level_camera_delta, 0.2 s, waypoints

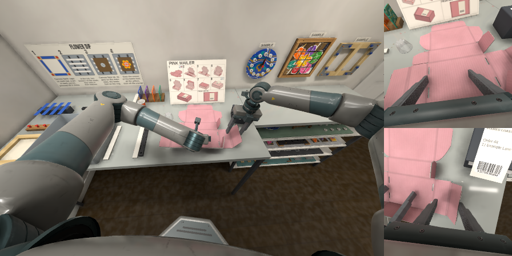R 237 551 465, -17 99 0, 99 17 -2, 67. L 15 597 463, 3 75 66, 100 0 -4, 127. Base. Camera 1417, 0 74 67, 100 0 0

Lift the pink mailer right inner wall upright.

R496497501500500505499 L501510498498501500501 B500500500
